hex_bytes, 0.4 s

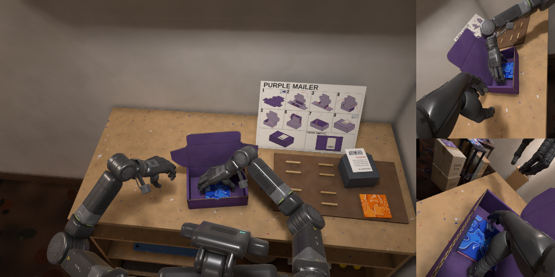R -22 1213 723, -3 100 0, -100 -3 -5, 96, tips 18 -19 119, 21 113 120, 4 113 122, -12 114 117, -27 108 100. L -208 1069 678, 7 100 6, -79 9 -61, 37, tips 15 -21 125, 21 -72 125, 4 -73 125, -12 -73 122, -28 -75 109. Base. Camera 1241, -4 77 63, 100 5 0

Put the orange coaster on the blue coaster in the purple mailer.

7FF8156218008008000007E58018028008008008008008008008008007FA8057F48008008008008008009EB800800800800800800800800800800800800800800800800800800
